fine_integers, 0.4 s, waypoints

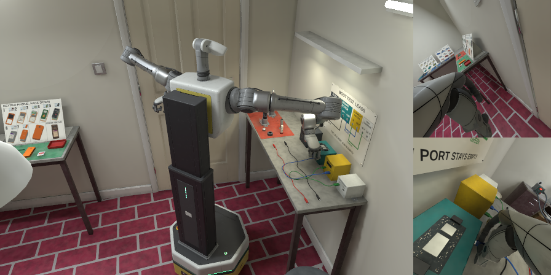R 411 -519 840, 7 1 -100, -76 -64 -6, 0, tips 18 43 123, 23 63 123, 7 48 68, -11 46 60. L 205 497 982, 4 9 -100, 58 -81 -5, 15, tips 16 -29 122, 18 -73 124, 7 -47 80, -11 -43 71. Base. Camera -1066 -830 1894, 68 50 -53, 57 -82 -5
41088,-51923,84026,-28105,13087,-969,0,1832,4271,12266,2286,6292,12253,719,4826,6781,-1090,4637,6022,20464,49749,98245,-29196,-9257,-960,1524,1608,-2878,12232,1782,-7317,12361,682,-4727,7989,-1067,-4345,7092,0,0,0

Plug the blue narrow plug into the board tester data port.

38254,-49334,82311,-28422,13780,-247,0,2434,6377,11059,2145,4697,11534,718,4828,6773,-1086,4555,6074,20337,49825,98236,-29208,-9264,-972,1488,1636,-2918,12261,1766,-7362,12349,682,-4733,8005,-1072,-4388,7063,6,-3,0
